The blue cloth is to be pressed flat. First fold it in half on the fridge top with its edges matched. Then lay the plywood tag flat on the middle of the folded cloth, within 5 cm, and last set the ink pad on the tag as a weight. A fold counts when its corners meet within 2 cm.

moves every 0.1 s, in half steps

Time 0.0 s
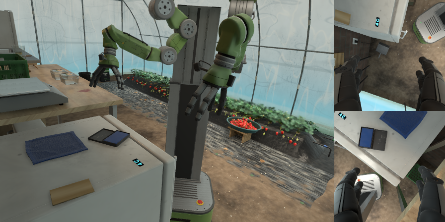C521 R432568508496594466402503519126t518426647i518574647m482574647r482426647e504532554 L536558408477597498562516577126t518574647i518426647m482426647r482574647e572525478

R501498501 L503498503t500499500i500501500m500501500r500499500
R500496500t500506500i500494500m500494500r500506500 L496496504497508500500t500494500i500506500m500506500r500494500
R497494497500502500500t500512500i500489500m500489500r500511500 L487494507494520500500t500488500i500512500m500512500r500488500
R494488491500504500500i500489500m500489500r500511500e489506497 L476490510490534501500t500488500i500512500m500512500r500488500
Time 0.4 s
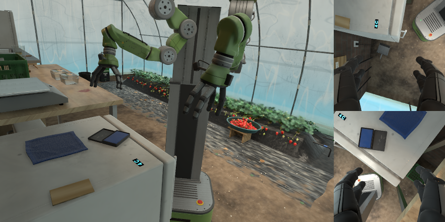C521 R432567507496594467402503520115t518435647i518565647m482565647r482435647e504531554 L534558409477597498569518570115t518565647i518435647m482435647r482565647e571525478

R493484487499506501500t500509499i500489499m500489499r500511499e484508496 L465488513484548501500t500491500i500511500m500511500r500489500
R490480484499508501500t500506500i500489500m500489500r500511500e482506496 L453484515480562500500t500494500i500511500m500511500r500489500
R487478482500508500500t500505500i500489500m500489500r500511500 L445482518476574498500t500495500i500511500m500511500r500489500
R485476479500508500500t500506500i500488500m500488500r500512500 L439480518473580498500t500495500i500511500m500511500r500489500
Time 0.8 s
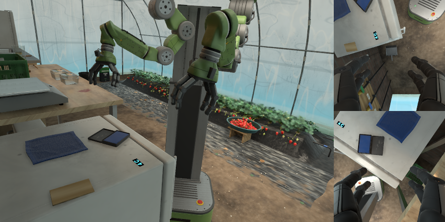C521 R429563503494594467403502525094t518443647i518553647m482553647r482447647e500532553 L523555412475597494593525527093t518556647i518448647m482448647r482552647e567525480

R485474479500510503500t500507500i500489500m500489500r500511500 L439480518472582500500t500494500i500511500m500511500r500489500
R485472479500510503500t500508500i500489500m500489500r500511500 L440478519470584498500t500492500i500511500m500511500r500489500
R487474479499510501500t500508500i500488500m500488500r500512500 L442480521470582496500t500492500i500511500m500511500r500489500
R487474479499510501500t500508500i500488500m500488500r500512500 L440480519470582496500t500491500i500512500m500512500r500488500
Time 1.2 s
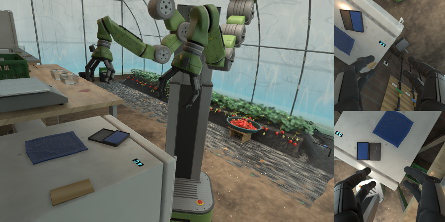C521 R426558498490594467406501533071t518452647i518539647m482539647r482461647e495530551 L509551415472596490591522464071t518548647i518460647m482460647r482540647e561524482

R487474479499510501500t500509500i500488500m500488500r500512500 L439480518470582496500t500491500i500512500m500512500r500488500
R486474477499508501500t500509500i500488500m500488500r500512500 L440480519470582493500t500491500i500512500m500512500r500488500
R486474477499508501500t500510500i500488500m500488500r500512500e475500486 L440480519469582491500t500490500i500512500m500512500r500488500
R487474479499510501500t500512500i500494500m500494500r500506500e472504483 L440478519468580493500t500488500i500506500m500506500r500494500
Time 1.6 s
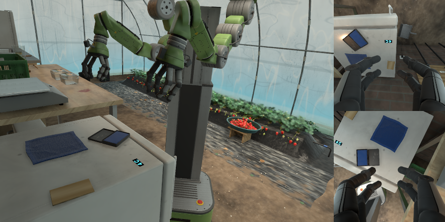C521 R422553493487594467408501539046t518464647i518526647m482526647r482474647e491529548 L496547419470594486554505416046t518536647i518474647m482474647r482526647e555522484

R487474479499510501500t500512500i500495500m500495500r500505500 L440478519468580493500t500488500i500506500m500506500r500494500
R487472479499510501500t500512500 L442478518466580491500t500488500i500503500m500503500r500497500
R487472479499510501500t500503499i500491498m500491498r500509498 L440480519468580490500t500494498i500512497m500512497r500488497
R487474479499510501500t500510497i500482494m500482494r500518494e476496481 L440480519466580488500t500498500i500501500m500501500r500499500
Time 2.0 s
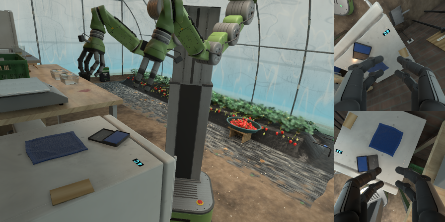C521 R419547488484593468411501546028t518475646i518519646m482519646r482481646e486527545 L483543422467593482497480402026t518524646i518482646m482482646r482518646e548519487

R486474477499508501500t500502499i500498499m500498499r500502499e475498480 L440478519465580487500t500498500i500499500m500499500r500501500
R486474477499508501500t500508498i500495498m500495498r500505498e475496480 L440482519465578487500
R487474479499510501500t500498502i500510503m500510503r500490503 L440480519465578487500
R487474479499510501500 L442480521463578486500
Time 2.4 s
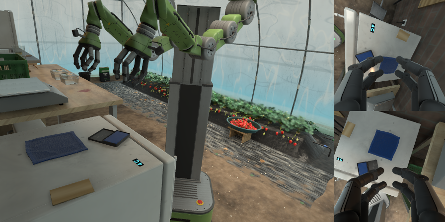C521 R415543483481593469414500552020t518480646i518516645m482516645r482484645e481526541 L469539426465591478443461428027t518522647i518479646m482479646r482521646e542515489

R487472479497508503500 L442478518463578486500
R487474479497508503500e476494479 L442480518462578484500
R487474479499510501500e476496476 L440480519462576484500
R487474479499510501500e476492476 L440480519462576481500
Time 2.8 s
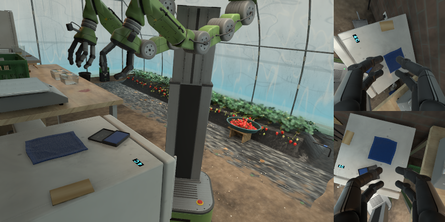C521 R412537478478593469418500557028t518478647i518521646m482521646r482479646e476524536 L456535429462589474411457483027t518522647i518478647m482478647r482522647e535510492

R486472477497510503500 L442478518462576481500
R487474479497508503500 L442480521461576480500
R487474479499508501500 L442478521461576480500
R489474480499510501500 L445478518462570481500
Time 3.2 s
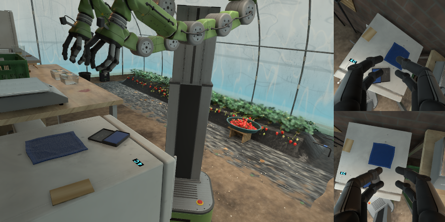C521 R408532472475592470422500563028t518478647i518521646m482521646r482479646e472520532 L443531433460587471413475543027t518522647i518478647m482478647r482522647e528501494

R492476483499508501500 L452482517466562483500
R493482487499506501500 L462486515472550486500
R493486490499504501500 L472486511477540489500
R496488493499504501500 L480490508483530491500
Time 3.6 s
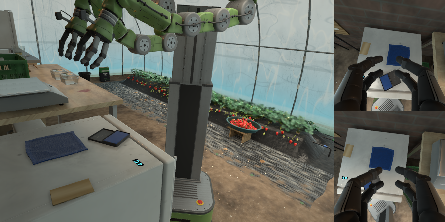C521 R406529469473592470425500566028t518478647i518521646m482521646r482479646e470517529 L434528435459585468433495574027t518522647i518478647m482478647r482522647e524492496

R500490494 L486492508487520496500
R501494499499502501500 L493494507492512497500
R501496501 L501496504
hold
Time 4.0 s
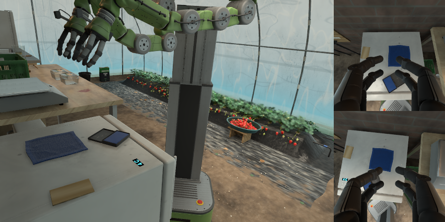C521 R405528469473591470426500567028t518478647i518521646m482521646r482479646e469517528 L432528435458585467438500579027t518522647i518478647m482478647r482522647e523490497

hold
hold
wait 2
R504496504 L508496506
R507496504
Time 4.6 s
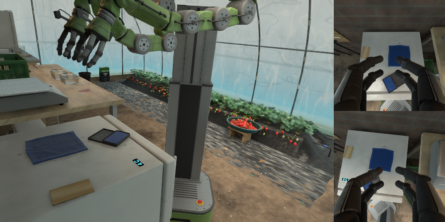C521 R405528469473591470426500567028t518478647i518521646m482521646r482479646e469517528 L433528435458585467438500579027t518522647i518478647m482478647r482522647e523491497

hold
hold
hold
hold
R503500503 L504500504
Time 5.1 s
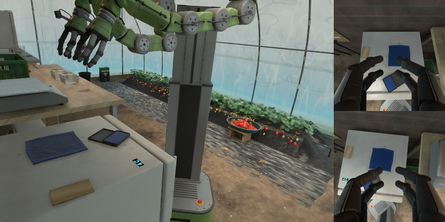C521 R406528469473591470426500567028t518478647i518521646m482521646r482479646e470517528 L433527436458585467438500579027t518522647i518478647m482478647r482522647e523491497

R503508503e494512497 L504508504e499506499
R503518503e494524497 L504518504e499514499
R503528503e494532497 L506528503e499524499
R501534501e496536499 L504534501e499530499
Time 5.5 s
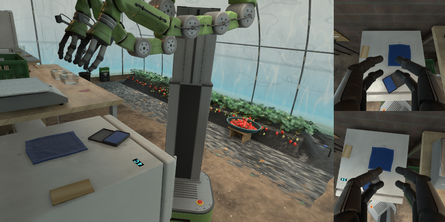C521 R406533469473591470426500567028t518478647i518521646m482521646r482479646e469521528 L433532436458585467438500579027t518522647i518478647m482478647r482522647e523495497

R503544503e499544499 L504546501e499540499
R503550503e500550500 L503550503e499544499
R503550503e499552499 L504550504e500544500
R503542503e499542499 L504540504e500536500
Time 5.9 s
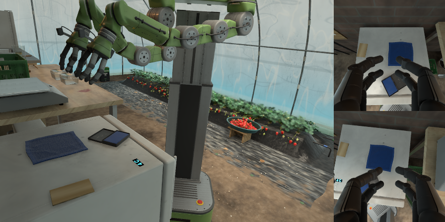C521 R406544469473591470426500567028t518478647i518521646m482521646r482479646e470532529 L433543436458585467438500579027t518522647i518478647m482478647r482522647e523505497

R503534503e499534499 L504532504e499530499
R503532503e497534497 L504532504e499530499
R503532503e497536497 L504534504e499532499
R501534501e497538497 L503534503e499532499
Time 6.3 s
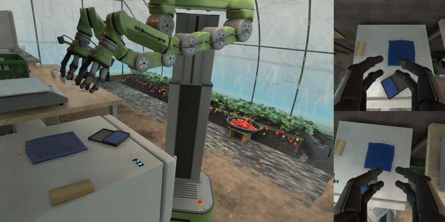C521 R406551469473591470426500567028t518478647i518521646m482521646r482479646e470539529 L433551436458585467438500579027t518522647i518478647m482478647r482522647e523513497

R501540501e497542497 L504538501e499534499
R501540501e497540497 L504540501e499534499
R504536501e499538499 L504538501e499534499
R504536501e497540497 L504536504e499534499
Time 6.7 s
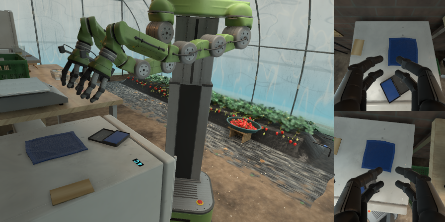C521 R406560469473591470426500567028t518478647i518521646m482521646r482479646e470548529 L433560436458585467438500579027t518522647i518478647m482478647r482522647e523522497

R503536503e497538497 L504534504e499532499
R503536503e497538500 L504534504e499532499
R503532503e499534499 L504532504e499530499
R503528503e497532497 L503530503e499528499
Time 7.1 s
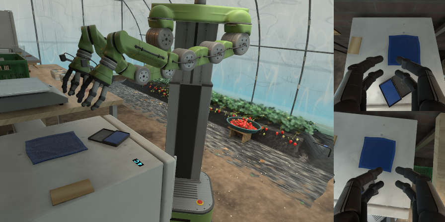C521 R406568469473591470426500567028t518478647i518521646m482521646r482479646e470556529 L433567436458585467438500579027t518522647i518478647m482478647r482522647e523529497

R503532503e497536497 L503534503e499530499
R501536501e497538497 L504536501e499534499
R501540501e499542499 L504538501e499536499
R503538503e497540497 L504536501e499534499
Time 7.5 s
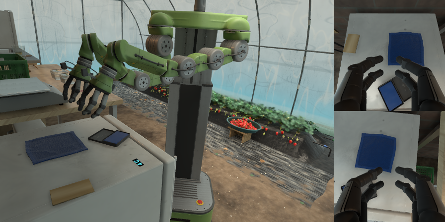C521 R406575469473591470426500567028t518478647i518521646m482521646r482479646e470564529 L433574436458585467438500579027t518522647i518478647m482478647r482522647e523537497

R503538503e499540499 L504540504e499536499
R501534501e497538497 L504536504e499534499
R501536501e497538497 L504536504e499532499
R503530503e499534499 L503530503e499528499
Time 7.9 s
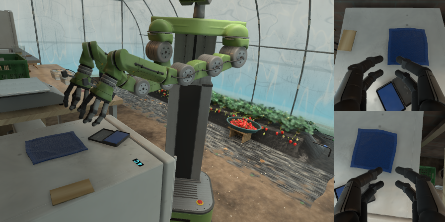C521 R406584469473591470426500567028t518478647i518521646m482521646r482479646e469572528 L433583436458585467438500579027t518522647i518478647m482478647r482522647e523546497

R503532503e499534499 L503534503e499530499
R504534501e499536499 L503534503e499532499
R503530500e497534497 L504530501e499532499
R501520501e494528497 L504520501e499524499
